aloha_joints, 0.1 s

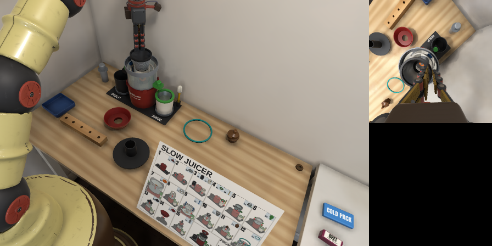R joints -7 42 15 53 1 71 -122, 792 103 300, -1 1 -100, 78 63 0, 10. Torso joints 252. Base. Camera 8 -369 904, 61 17 -78, 37 -92 9
[-0.129, 0.727, 0.256, 0.921, 0.010, 1.237, -2.123, 0.08, 0.252, 0.000, 0.000, 0.000]

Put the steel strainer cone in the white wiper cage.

[-0.129, 0.738, 0.285, 0.940, 0.010, 1.177, -2.123, 0.00, 0.252, 0.000, 0.000, 0.000]
